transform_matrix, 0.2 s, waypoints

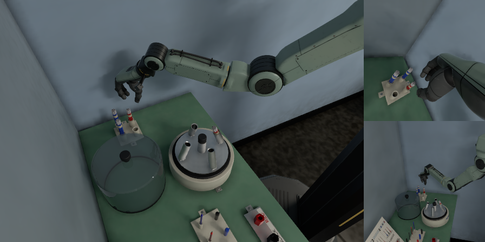R 839 1 1010, 6 -4 -100, 97 -22 7, 35, tips 19 29 149, 31 83 150, 8 83 150, -13 48 79. Base. Camera 448 626 1669, 18 -63 -76, -97 -26 -2
matrix: 0.218 0.974 0.063 0.839 0.976 -0.215 -0.044 0.001 -0.029 0.071 -0.997 1.010; gripper: 0.035; thumb: 0.019 0.029 0.149; index: 0.031 0.083 0.150; middle: 0.008 0.083 0.150; ring: -0.013 0.048 0.079
base: 0.000 0.000 0.000

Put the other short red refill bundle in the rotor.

matrix: 0.212 0.972 0.100 0.866 0.977 -0.211 -0.020 -0.004 0.002 0.102 -0.995 1.000; thumb: 0.019 0.030 0.149; ring: -0.013 0.049 0.079
base: 0.000 0.000 -0.001
